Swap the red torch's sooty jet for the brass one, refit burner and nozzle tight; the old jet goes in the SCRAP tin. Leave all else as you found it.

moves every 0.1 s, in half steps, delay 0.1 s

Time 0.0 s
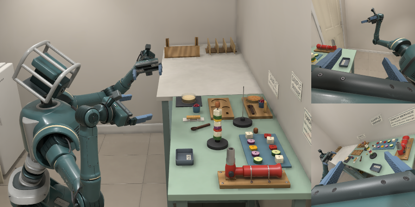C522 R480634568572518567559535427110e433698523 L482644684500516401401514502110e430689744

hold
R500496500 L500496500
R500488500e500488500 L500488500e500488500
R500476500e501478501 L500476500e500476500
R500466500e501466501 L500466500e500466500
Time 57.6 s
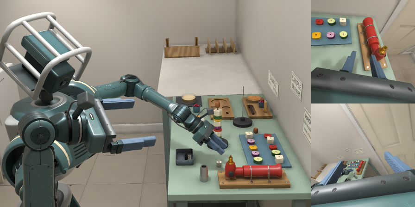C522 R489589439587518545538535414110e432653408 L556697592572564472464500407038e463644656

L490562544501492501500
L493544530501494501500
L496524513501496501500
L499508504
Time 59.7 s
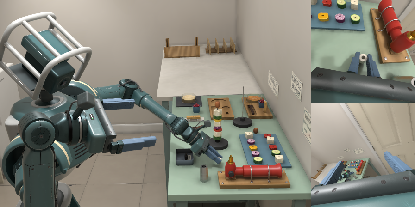C522 R489589439587518545537535414110e432653408 L554710600572565477470500405019e460649658

L511414449
L514420435
L517430426
L518446422e549482456
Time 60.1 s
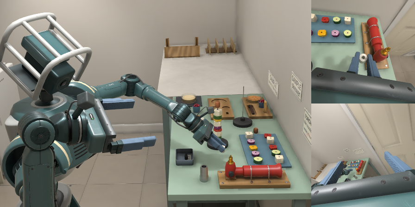C522 R489589439587518545537535414110e432652407 L557692590572565477470500405019e465643655

L518462425e547482456
L514488443
L508506466
L504506484
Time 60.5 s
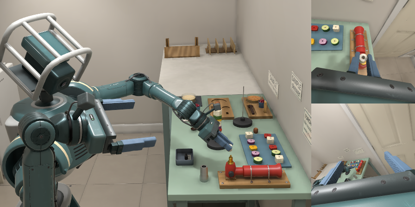C522 R489589439587518545537535414110e431653407 L560684575572566478470501405019e475640646

L501504496
hold
hold
hold
L500504500
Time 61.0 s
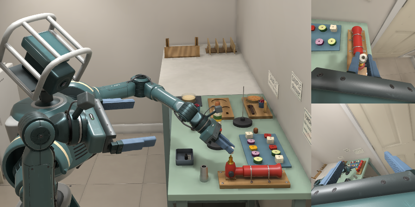C522 R489589439587518545537535414110e431652407 L561685573572565478470500405019e476641645

L500508500
L500510500
L500512500
L500512500
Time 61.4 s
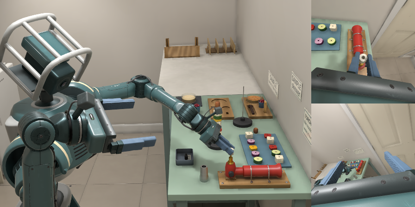C522 R489589439587518545537535414110e431653407 L561687573572565478470500405019e476642645

L500512500
L500510500
L500510500
L500510500
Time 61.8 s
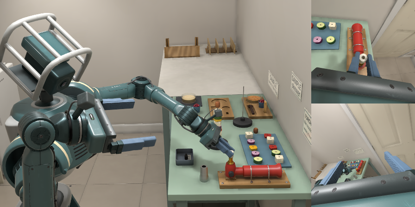C522 R489589439587518545537535414110e431653407 L561689573572565477470500405019e476643644

L500508500
hold
hold
L500502500500500503515
L500500500
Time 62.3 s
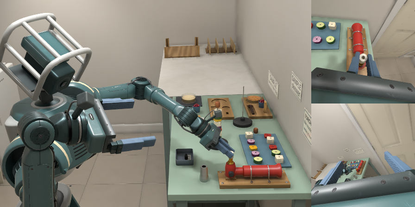C522 R489589439587518545538535414110e431653407 L561690573573565477470500405019e476644644

L500500500500500500500
hold
hold
hold
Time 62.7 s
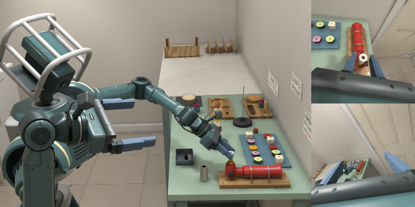C522 R489589439587518545538535414110e431653407 L561690573572565477470500405034e476644644

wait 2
L500480500
L497464500500500503514
L484474501499496516500
L470500504497490528500
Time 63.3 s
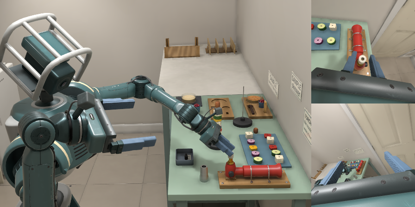C522 R489589439587518545537535414110e431652407 L561686573572566477470500405038e476642645

L466514506494488534500
L465520507496488535500
L465522507499486535500e508484492
L465524507500486534500e508488489
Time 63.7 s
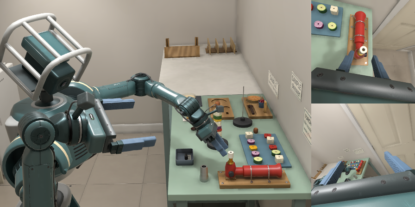C522 R489589439587518545537535414110e431653407 L554687574556581481479491403048e477639644

L463524506503486534500
L465526507503484534500
L465526507504484533500
L465524507506484534500
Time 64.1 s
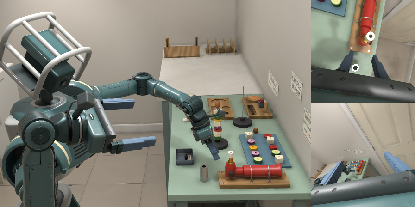C522 R489589439587518545537535414110e432653408 L546693576535593487493488401048e479638641

L466524508507484533500
L466524508508484531500
L467524507510482530500
L472522506510484527500
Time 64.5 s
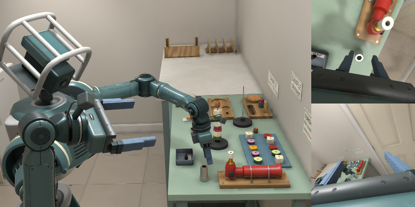C522 R489589439587518545537535414110e432653408 L538698577513599495508493401048e482638637

L484514504507492516500
L496504501503498506500
hold
hold
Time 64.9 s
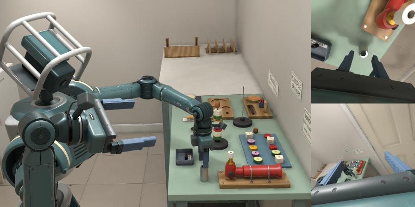C522 R489589439587518545537535414110e432653408 L534701578500600500516500401048e484639633

L501518499
L503538500
L501550501
L500552500
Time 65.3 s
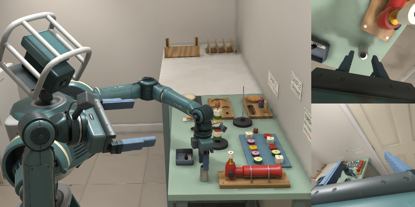C522 R489589439587518545537535414110e432653408 L535705578500600500516500401048e484641633

L500550500
L503544500
L501532501
L500518500500500500460
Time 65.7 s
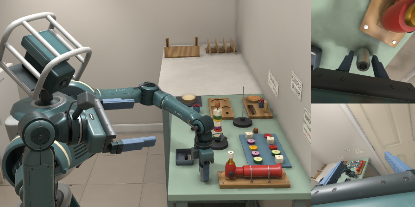C522 R489589439587518545537535414110e432653408 L535716578500600500516500401048e484646632

L500510500500500500460
L500504500500500500460
L500502500500500500461
hold
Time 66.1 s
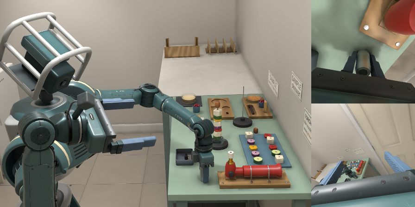C522 R489589439587518545537535414110e432653408 L535718578500600500516500401034e484647631

hold
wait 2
L500486500
L500470500500496500500
L501448499500486500500
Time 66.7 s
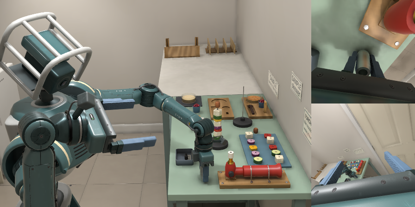C522 R489589439587518545537535414110e432653408 L535716578500600500516500401033e484647631

L504432499500474500500
L513420499500466500500
L520418497500464500500
L528422494500464500500e513462482
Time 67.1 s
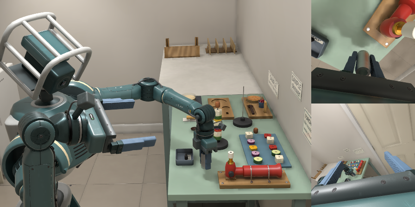C522 R489589439587518545538535414110e432653408 L537701578500600500536500407033e484641632

L537428492500464500500e514462472
L547434490500464500500
L557442489500464500500
L566458487500466500500
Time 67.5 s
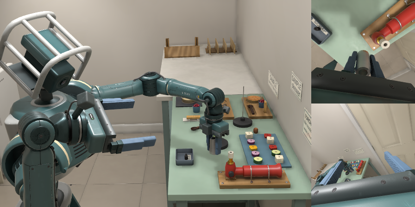C522 R489589439587518545537535414110e432653408 L546686576500600500560500420033e488633626

L568474486500468500500
L554498489500472500500
L534516494501480499500
L516516499501490499500
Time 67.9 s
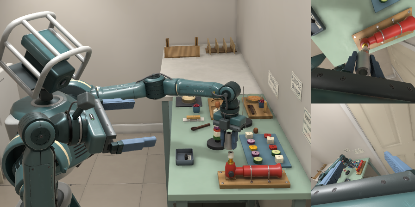C522 R489589439587518545537535414110e432653408 L559682574499600500577501436033e493631610

hold
hold
hold
L501504501
L501508501
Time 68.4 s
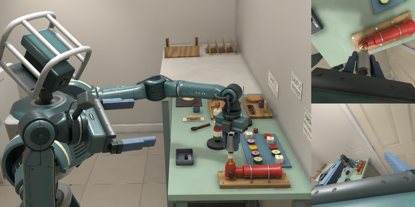C522 R489589439587518545537535414110e432653408 L560683573500600500579500438033e493631608

L501510501
L500512500
L499512501
L499512501
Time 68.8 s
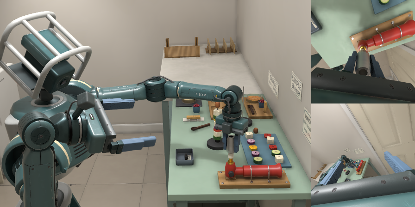C522 R489589439587518545537535414110e432653408 L560685574500600500579500438033e493632608

L500510500
L500510500
L500510500
L500512500
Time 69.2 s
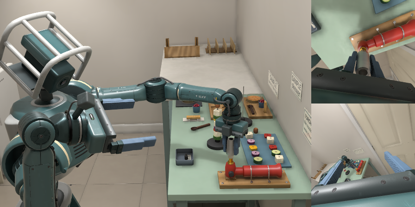C522 R489589439587518545537535414110e432653408 L560688574500600500579500438033e493634608

L500512500
L500510500
L500510500
L500512500
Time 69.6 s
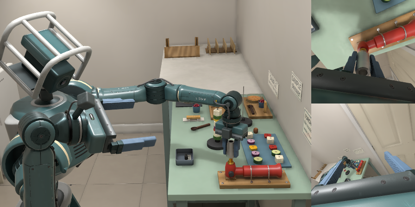C522 R489589439587518545537535414110e432653408 L560690574500600500579500438033e493635608

L500512500
L500510500
L500510500
L500510500
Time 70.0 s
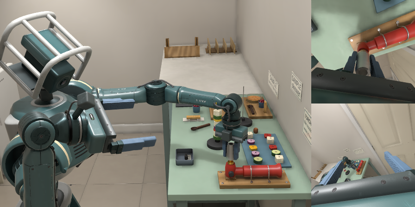C522 R489589439587518545537535414110e432653408 L560693574500600500579500438033e493636608

L500510500
L500510500
L500512500
L499512499
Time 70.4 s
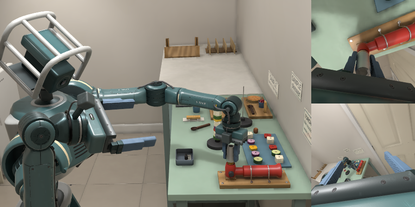C522 R489589439587518545537535414110e432653408 L560695574500600500579500438033e493637608

L499508499
hold
hold
L500502500499514499500
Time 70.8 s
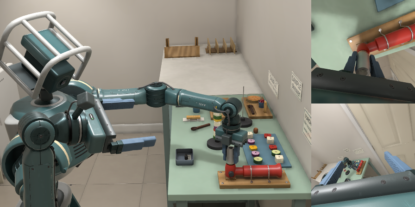C522 R489589439587518545537535414110e432653408 L560697574500600501579500438033e493638608

L500502500499528499500
L500502500500534500500
L500500500500534500500
L500500500500534500500
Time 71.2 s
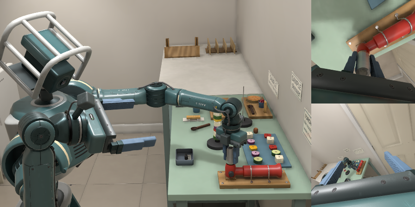C522 R489589439587518545537535414110e432653408 L560697574500600500565500424033e493638608

L500500500500534500500
L500500500500534500500
L500500500500534500500
L500500500500534500500
